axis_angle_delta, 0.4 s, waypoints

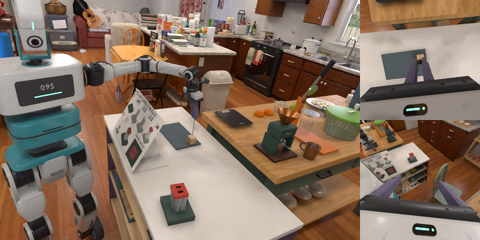R 233 -282 510, 57 52 -64, 56 -81 -16, 128. L 347 676 184, 7 22 -97, 96 -27 1, 15. Base. Camera 1098 -277 793, -59 66 -47, 70 71 10

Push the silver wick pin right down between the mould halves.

right position: 0.0 0.0 0.0
left position: 9.9 -11.6 2.9; rotation: 0.00 0.00 -1.00 18.4; gripper: 0.0
base: 0.0 0.0 0.0
